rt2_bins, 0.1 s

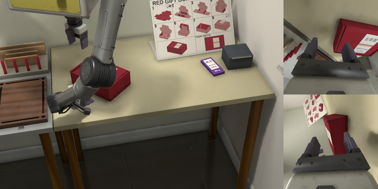R 31 -62 94, 83 -48 -27, -26 10 -96, 70. L 292 87 160, 0 -1 -100, -37 -93 1, 70. Base. Camera -1219 -664 1216, 74 22 -64, 26 -97 -3

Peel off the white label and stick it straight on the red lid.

1 128 128 128 128 128 128 65 128 128 128 128 128 128 64 128 128 128
